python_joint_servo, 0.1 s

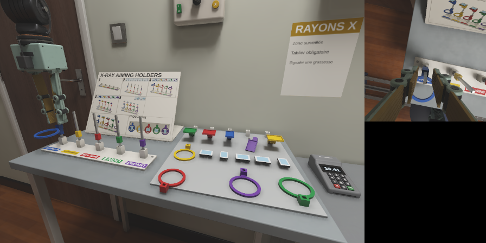R joints -23 24 129 -1 26 19, 548 221 118, 1 0 -100, 8 -100 0, 32. Torso joints 50. Camera 136 -400 284, 90 30 -31, 31 -95 -1
arm.servo_j([-0.406, 0.417, 2.250, -0.009, 0.461, 0.335])
arm.gripper.move(0.032)
torso.move(0.050)

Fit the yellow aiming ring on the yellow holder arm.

arm.servo_j([-0.405, 0.360, 2.215, -0.007, 0.555, 0.331])
